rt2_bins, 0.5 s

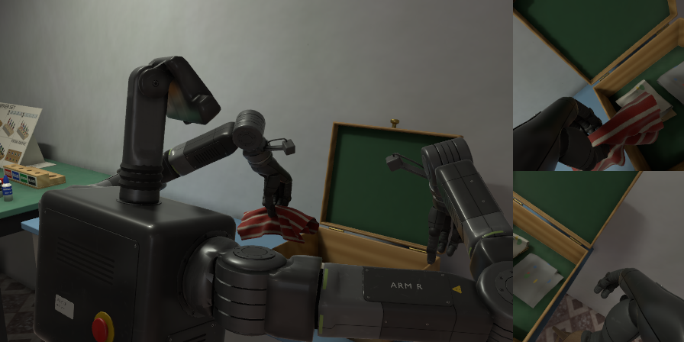R 534 -296 202, -9 9 -99, 100 0 -9, 59, tips 15 10 124, 24 84 125, 6 84 125, -10 41 66, -21 39 59. L 537 109 200, -14 1 -99, -99 1 15, 13, tips 16 -34 124, 21 -61 125, 4 -61 125, -13 -65 121, -28 -58 109. Base. Camera -436 -654 615, 74 62 -25, 64 -77 -1

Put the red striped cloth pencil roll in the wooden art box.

0 128 128 128 128 128 128 97 128 128 128 128 128 128 128 128 128 128 128 128 128 128 128 134 89 129 127 127 131 255 128 128 128 128 128 128 128 128 128 128 128 128 128 128 128 128 128 128
